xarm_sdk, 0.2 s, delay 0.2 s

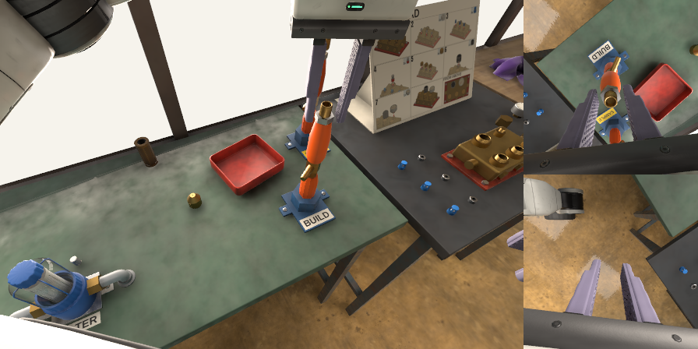R 320 -257 220, 0 0 -100, 99 -14 0, 30. L 492 -12 257, 0 0 -100, -17 99 0, 37. Base. Head 12 50. Camera 145 16 503, 63 13 -77, 21 -98 0
right.set_servo_cartesian([319.7, -257.4, 219.6, 180.0, 0.2, 82.1])
right.set_gripper_position(200)
left.set_servo_cartesian([491.9, -12.0, 257.0, -180.0, -0.1, -170.1])
left.set_gripper_position(247)
base.move(0.0, 0.0, 0.0)
head.move(12.0, 50.1)

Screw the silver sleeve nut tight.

right.set_servo_cartesian([319.7, -257.2, 219.4, 180.0, 0.2, 82.1])
left.set_servo_cartesian([491.9, -12.0, 256.6, -179.9, -0.1, -119.3])
